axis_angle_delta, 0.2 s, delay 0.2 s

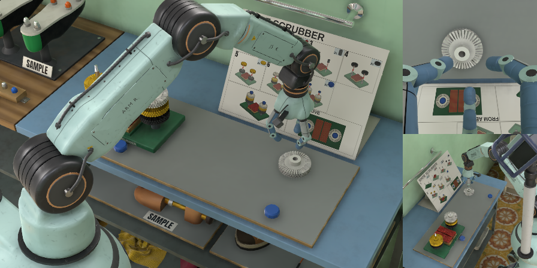R 574 -129 116, 0 1 -100, 32 95 1, 49, tips 0 -33 146, 28 16 147, -28 16 146. Base. Camera -464 -836 1274, 52 52 -68, 68 -73 -4

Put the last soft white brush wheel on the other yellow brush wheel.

position: 0.7 -1.6 -4.1; rotation: -0.64 -0.76 -0.10 0.4; gripper: 4.9; thumb: 0.0 -0.1 0.0; index: 0.1 0.0 0.0; middle: 0.0 0.1 0.0
base: 0.0 0.0 0.0
